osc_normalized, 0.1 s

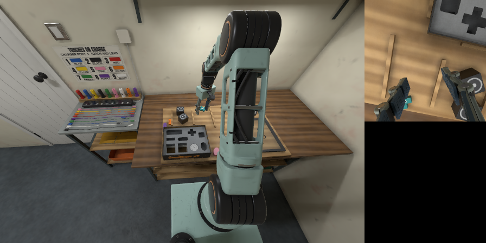R 554 -43 141, -1 0 -100, -46 89 1, 64. Base. Camera -4 130 724, 62 -4 -78, -7 -100 0

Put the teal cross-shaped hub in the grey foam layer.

[0.139, -0.047, 0.000, 0.003, 0.001, -0.012, 0.05, 0.000, 0.000, 0.000]
